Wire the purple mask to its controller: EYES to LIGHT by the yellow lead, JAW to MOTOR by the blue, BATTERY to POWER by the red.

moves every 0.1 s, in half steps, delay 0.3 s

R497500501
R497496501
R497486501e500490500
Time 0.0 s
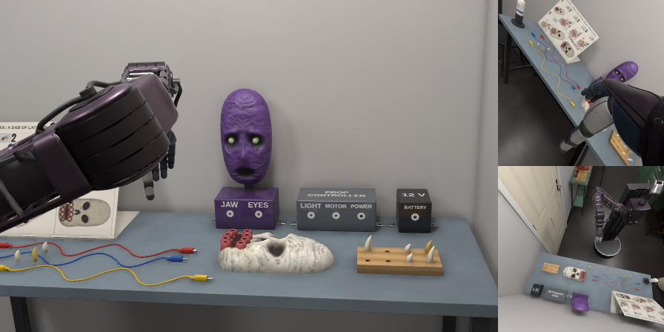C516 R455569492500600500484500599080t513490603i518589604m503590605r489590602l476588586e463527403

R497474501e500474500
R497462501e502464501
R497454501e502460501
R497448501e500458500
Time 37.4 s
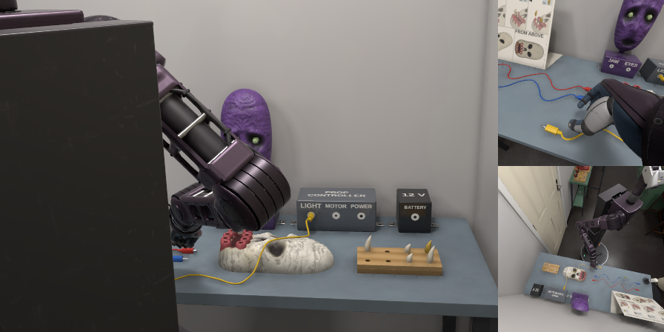C516 R448624547447584514525500597014t513520604i513559606m506537562r492534555l482533550e496565463

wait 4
R496500503
hold
hold
hold
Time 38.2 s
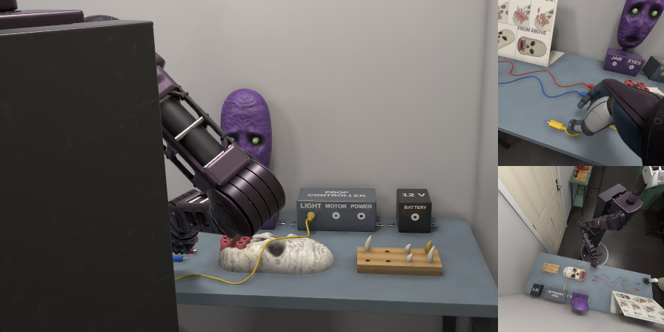C516 R446625547447584513524500597014t513520604i513559606m506537562r492534555l482533550e494566463

R484506497
R469514494500502500500
R459524494
R454530494500504500500
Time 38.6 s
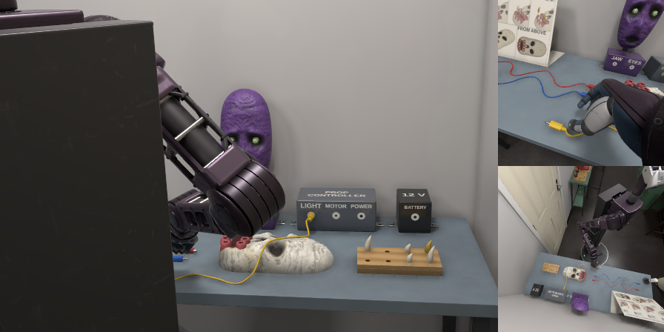C516 R446626547447584513524500597014t513520604i513559606m506537562r492534555l482533550e494566463

R466532497
R480532500
R491528500
R493524501
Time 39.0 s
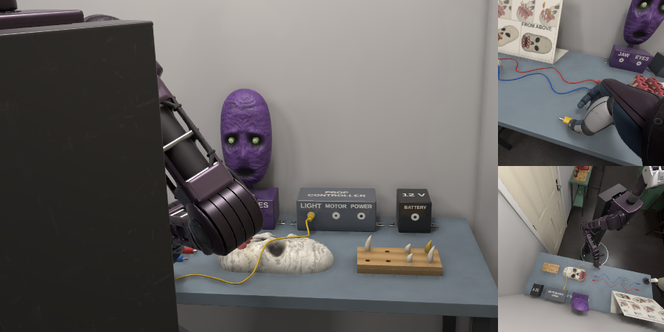C516 R438631546447584514527500596014t513520604i513559606m506537562r492534555l482533550e486572460

R496516500
R497508501
hold
hold
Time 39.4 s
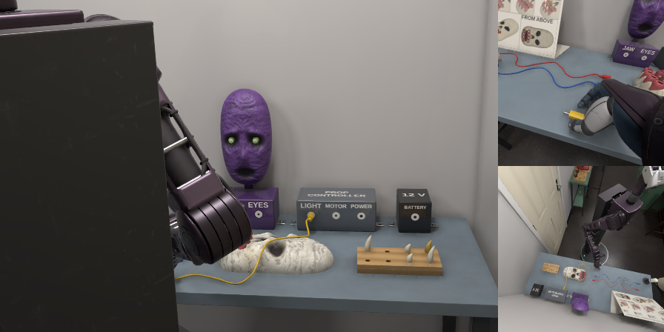C516 R437637546447584515527500596014t513520604i513559606m506537562r492534555l482533550e482576461

R497502496t500504500i500494500
R496502494
Rt500504500i501492499
Rt500504500i501492499
Ri501493499
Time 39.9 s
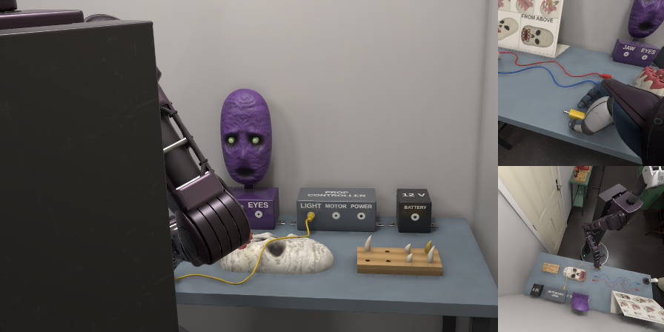C516 R437637546447584515527500596012t513522604i513557606m506537562r492534555l482533550e481576461

Rt499504500i500495500
Rt499502500i500498500
Rt499504499i500497499
Rt500509497i501492497m500500497r500500498l500500498
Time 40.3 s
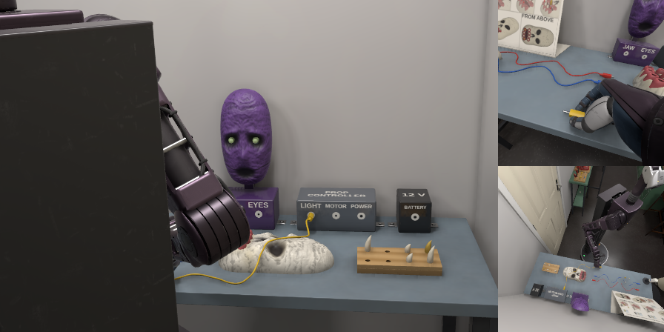C516 R437637545447584515527500596005t513525605i514549605m506537562r492534555l482533550e481576460

hold
Rt500510497i502491497r500500497l501500498
Rm500500497l501500498
Rr500500498
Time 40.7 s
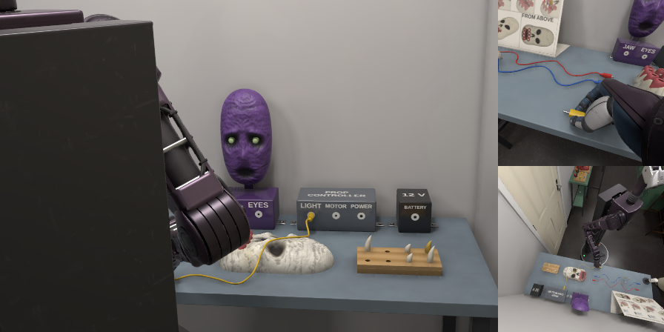C516 R436637545447584514527500596003t514527604i513548605m506537561r492534554l482533549e481576460

Rt500508498i501492497m500500497r500500498l500500498
Rt499507498i500493497m500500497r500500498l500500498
R497490501t499504499i500496499
R497470501m499500500r500501499l500501499
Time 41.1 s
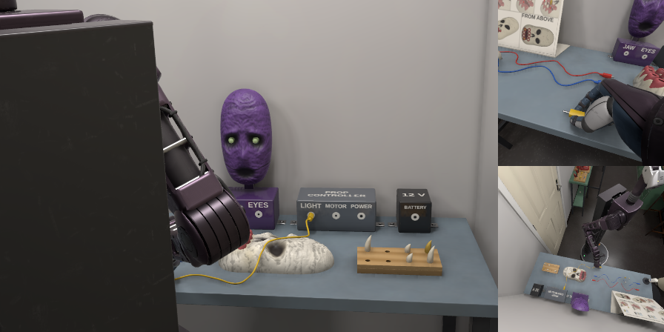C516 R436637545447584514527500596002t514527604i514547605m506537557r492534552l483533547e481576460

R499440502500506500500m500500501l500501500
R502406501500516500500m500500502r500501500e498486472
R516396512500530500500e484496473
R539408530499544497500t501505499i501494498l500500501e487506494
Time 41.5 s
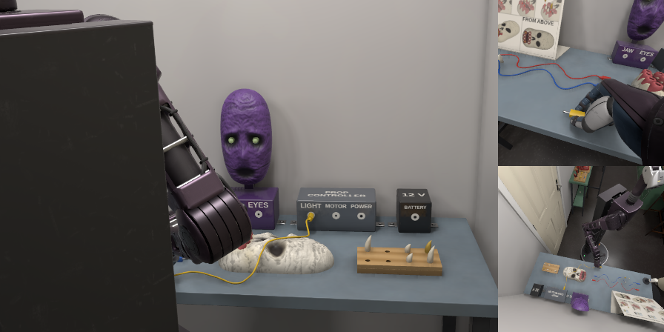C516 R437631545447584515528500596003t513527604i514548606m505537556r492534550l482534545e482575459

R556432546498552499500t501506499e499512521
R565458555498554499500t501507498i501493497m500500499l500500499e513514544
R567478556498554499500t501508498i501492497m500500498r499501499e514516555
R566486553499556497500t501509498i501491497e509520560
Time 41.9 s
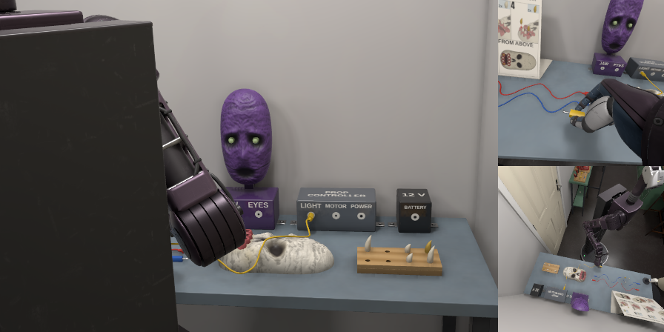C516 R442613549453584526550501587003t513526604i514548606m505537557r492535550l482534546e480574455

R563490554499556497500m500500498r500501498l500501499e493528561
R561496553499556497500m500501498l500501499e474536561
R562500556499556497500r500501498l500501499e461540563
R565498559501556498500e411558562
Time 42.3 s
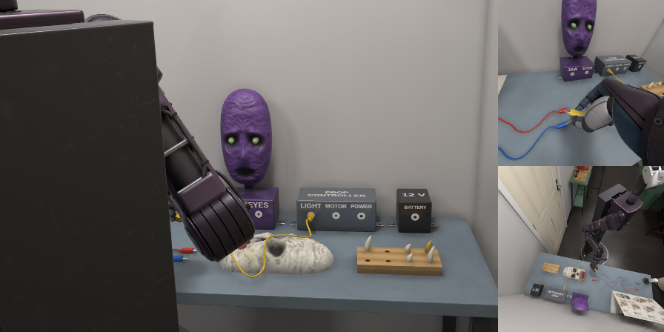C516 R457608561466585541579501562003t513527604i513547605m506537555r491535549l482534544e483577465

R568500561499556497500e352568569
R568508561497556496500e340554590
R569516566497554496500e369526613
R576522574499552497500e395504632
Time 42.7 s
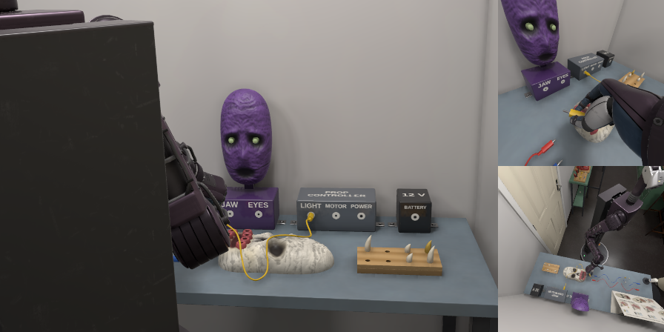C516 R472608573485585551596501526003t513527605i513547605m506538554r491536547l482535543e473586478

R572540576498542499500e433488628
R555562575498526499500
R536568564501512498500
R519560544501504498500e525484541
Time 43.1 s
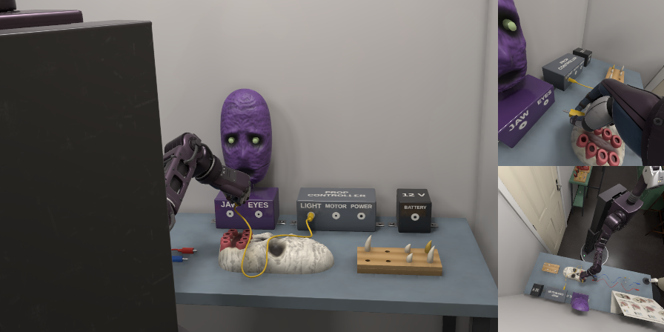C516 R488611587505586551599501489003t513527605i513547605m506538554r491536547l482535543e446593500

R506544525e520490523
R501526512
R497512505t500508497i501493497m500500499
Rt500505498i501495498m500499500r500499501
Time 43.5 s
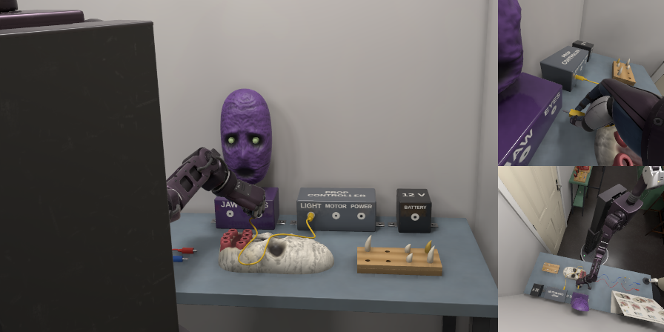C516 R495625599509586550598500481003t513527605i513547605m506538554r491536547l482535543e446589515

Rt500504499m500499502r500499502l501499501
Ri501496499m500499503l501499502
Rr500499502
hold
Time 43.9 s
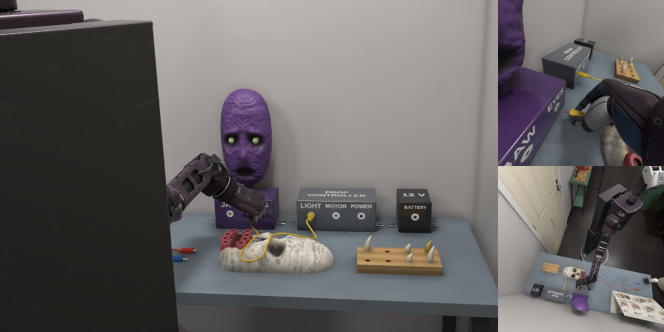C516 R495627600510586550598500481003t513527604i513548605m506538553r491536548l482535543e447588517

hold
hold
hold
R501498498
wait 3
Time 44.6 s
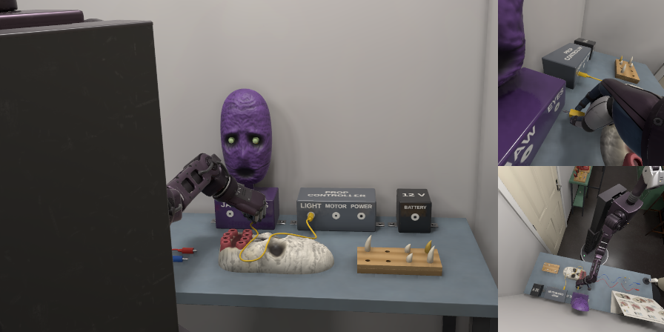C516 R495627600509586550598500481003t513527605i514548605m506537556r492535550l482534545e447588517

R501502507504510500500
R503506512508518497500
R503504512505514498500
R500500509503506499500
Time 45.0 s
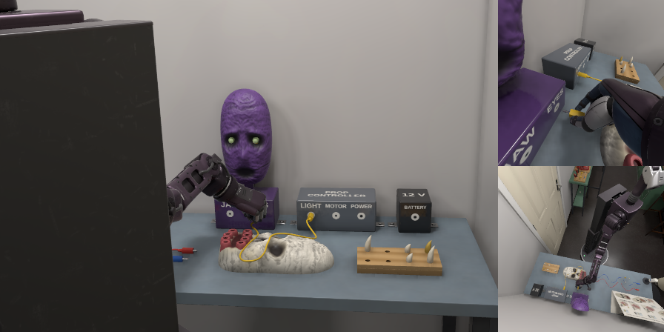C516 R496627600510586551598500481003t513527605i514548605m506537556r492535550l482534545e447588517

R501498507
R499498506
R499498506
R499498506
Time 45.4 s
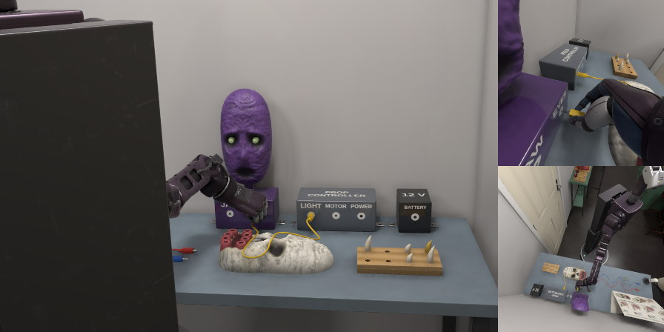C516 R497628603515584552596500473003t513527605i514548605m506537556r492535550l482534545e446587521

R500498504t501504499m500500501r500500501l500500501
hold
hold
Rt503508498i501492497
